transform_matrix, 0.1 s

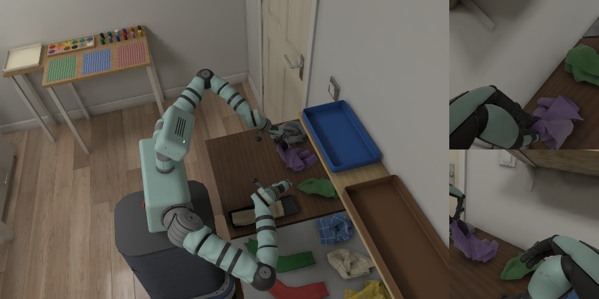R 491 -48 949, 7 56 -82, 99 9 15, 55, tips 13 6 105, 18 73 105, 4 73 105. L 572 201 930, 8 -1 -100, -99 10 -8, 0, tips 13 -29 105, 18 -41 105, 6 -41 106. Base. Camera 181 -884 2262, 8 64 -76, 97 -22 -9
right matrix: -0.154 0.985 0.071 0.491 0.822 0.088 0.563 -0.048 0.548 0.145 -0.823 0.949; gripper: 0.055; thumb: 0.013 0.006 0.105; index: 0.018 0.073 0.105; middle: 0.004 0.073 0.105
left matrix: -0.104 -0.991 0.083 0.572 -0.995 0.103 -0.009 0.201 0.000 -0.084 -0.996 0.930; gripper: 0.000; thumb: 0.013 -0.029 0.105; index: 0.018 -0.041 0.105; middle: 0.006 -0.041 0.106
base: 0.000 0.000 0.000

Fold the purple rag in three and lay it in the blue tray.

right matrix: -0.150 0.987 0.051 0.493 0.757 0.082 0.648 -0.043 0.635 0.136 -0.760 0.951; thumb: 0.013 0.005 0.105; middle: 0.004 0.072 0.105
left matrix: -0.086 -0.992 0.091 0.564 -0.996 0.086 -0.008 0.198 0.000 -0.092 -0.996 0.961; thumb: 0.015 -0.053 0.095; index: 0.016 -0.027 0.098; middle: 0.004 -0.033 0.101
